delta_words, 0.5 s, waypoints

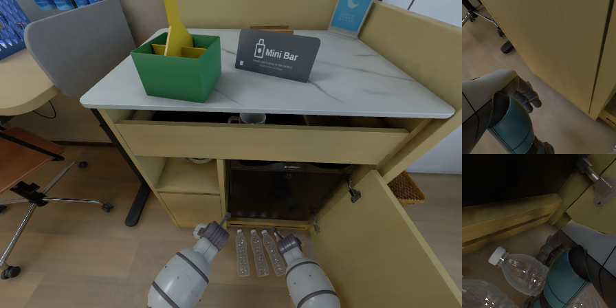R 312 1067 248, -15 99 -7, 88 17 43, 72, tips 21 12 153, 30 104 155, 6 104 154. L -96 916 255, 26 96 -2, 89 -25 -39, 72, tips 21 -12 153, 30 -104 154, 6 -104 155. Base. Head 3 49. Camera 1100, 0 75 66, 100 0 0

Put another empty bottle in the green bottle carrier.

R right 0 close 14t500507500i500492500m500491500 L right 0 open 1t500500500i500500500m500500500 B500500500
